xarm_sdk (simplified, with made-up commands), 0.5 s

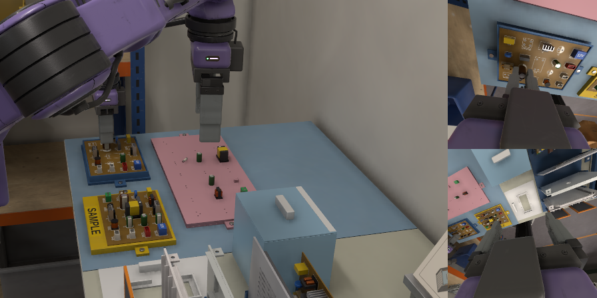R 413 -240 1115, 0 0 -100, -28 -96 0, 94. L 368 298 854, 0 0 -100, -10 -100 0, 17. Base. Camera 106 -1045 1484, 35 83 -44, 93 -36 4
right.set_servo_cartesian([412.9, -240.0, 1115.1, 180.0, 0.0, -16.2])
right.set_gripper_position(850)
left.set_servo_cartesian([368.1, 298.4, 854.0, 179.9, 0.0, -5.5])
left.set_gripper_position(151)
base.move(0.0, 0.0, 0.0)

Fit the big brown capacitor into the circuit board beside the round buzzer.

left.set_servo_cartesian([368.3, 298.4, 846.5, 179.9, 0.0, -5.5])
left.set_gripper_position(97)
base.move(0.1, 0.0, 0.0)
